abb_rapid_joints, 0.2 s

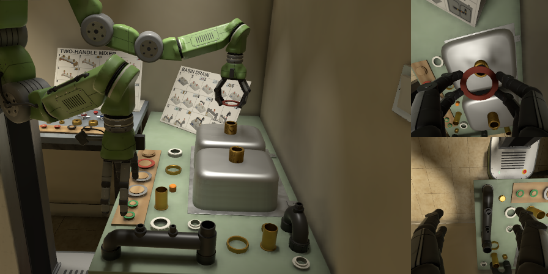R joints 31 -38 54 99 114 155 -7, 313 -335 211, 0 0 -100, 0 100 0, 126, tips 18 -74 147, 18 74 147, -18 74 147, -18 -74 147. L joints 6 21 40 46 128 137 -73, 606 254 247, 0 0 -100, 97 -26 0, 58, tips 19 36 147, 18 -37 146, -18 -37 146, -18 37 146. Torso joints 762. Base. Camera 466 -1030 637, 4 92 -38, 100 -2 5
T_ROB_R: MoveAbsJ [30.8,-37.9,54.4,99.0,113.8,155.2,-7.1], vmax, fine, tool0;
T_ROB_R: g_MoveTo 126.1;
T_ROB_R: Set_thumb [18.4,-73.8,146.7];
T_ROB_R: Set_index [18.4,73.6,146.7];
T_ROB_R: Set_middle [-18.4,73.6,146.7];
T_ROB_R: Set_ring [-18.4,-73.6,146.7];
T_ROB_L: MoveAbsJ [6.2,21.0,40.1,46.4,128.3,137.1,-72.8], vmax, fine, tool0;
T_ROB_L: g_MoveTo 57.6;
T_ROB_L: Set_thumb [18.5,36.4,146.5];
T_ROB_L: Set_index [18.4,-37.2,146.3];
T_ROB_L: Set_middle [-18.4,-37.1,146.3];
T_ROB_L: Set_ring [-18.4,36.7,146.5];
Set_torso [761.9];
Set_base [0.0,0.0,0.0];

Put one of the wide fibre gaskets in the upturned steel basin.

T_ROB_R: MoveAbsJ [30.9,-38.7,56.1,98.6,112.4,156.8,-8.5], vmax, fine, tool0;
T_ROB_L: MoveAbsJ [6.2,21.1,41.0,45.9,127.7,137.9,-73.4], vmax, fine, tool0;
T_ROB_L: g_MoveTo 43.1;
T_ROB_L: Set_thumb [18.4,28.4,145.4];
T_ROB_L: Set_index [18.4,-24.2,144.6];
T_ROB_L: Set_middle [-18.4,-24.1,144.6];
T_ROB_L: Set_ring [-18.4,24.0,144.7];
Set_torso [736.1];
Set_base [-0.1,0.0,0.0];
